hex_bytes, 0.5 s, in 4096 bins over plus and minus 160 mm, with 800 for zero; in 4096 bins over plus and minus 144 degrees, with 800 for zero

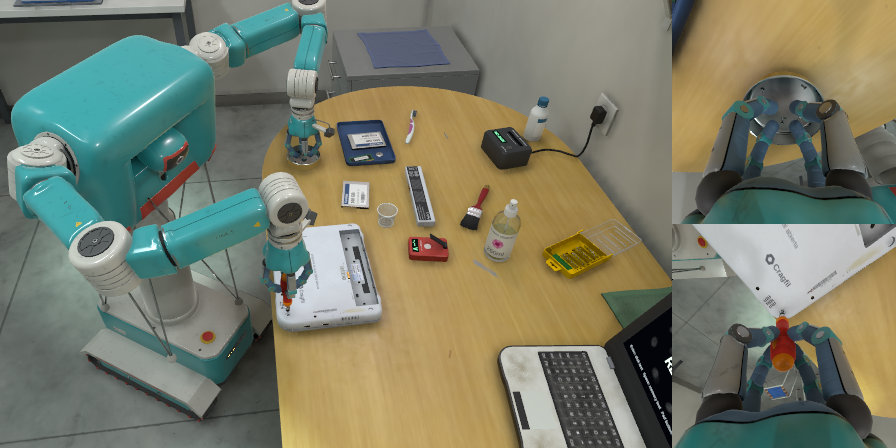R -68 799 658, 0 100 -2, 29 -2 -96, 17, tips 0 -16 121, 14 0 122, 0 14 122, -16 0 122. L -64 899 1207, 0 100 0, 16 0 -99, 22, tips 0 17 123, 18 0 123, 0 -18 123, -18 0 123. Base. Camera 1674, 2 69 72, 100 -3 0

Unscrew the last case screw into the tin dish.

7F97DA8017FE817487FC280080080080080080080680F827800800800800800800800800800D3D800800800800800800800800800800800800800800800
